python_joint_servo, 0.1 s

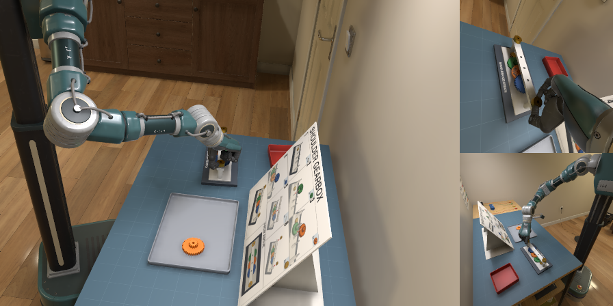R joints -12 57 -9 102 63 -42 -17, 431 -332 63, -1 -1 -100, 89 45 -1, 9, tips 17 30 106, 18 64 107, 6 45 63, -10 42 57, -22 42 51. Torso joints 826. Base. Camera 85 -1274 801, 30 77 -57, 94 -32 7
arm.servo_j([-0.204, 1.003, -0.154, 1.773, 1.108, -0.735, -0.302])
arm.gripper.move(0.009)
arm.move_thumb(0.017, 0.030, 0.106)
arm.move_index(0.018, 0.064, 0.107)
arm.move_middle(0.006, 0.045, 0.063)
arm.move_ring(-0.010, 0.042, 0.057)
arm.move_little(-0.022, 0.042, 0.051)
torso.move(0.826)
base.move(0.000, 0.000, 0.000)

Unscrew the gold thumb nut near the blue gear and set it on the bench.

arm.servo_j([-0.049, 1.037, -0.268, 1.622, 1.511, -0.865, -0.928])
arm.gripper.move(0.000)
arm.move_thumb(0.019, 0.044, 0.100)
arm.move_index(0.020, 0.052, 0.101)
arm.move_middle(0.006, 0.045, 0.062)
arm.move_ring(-0.011, 0.042, 0.057)
arm.move_little(-0.021, 0.042, 0.051)
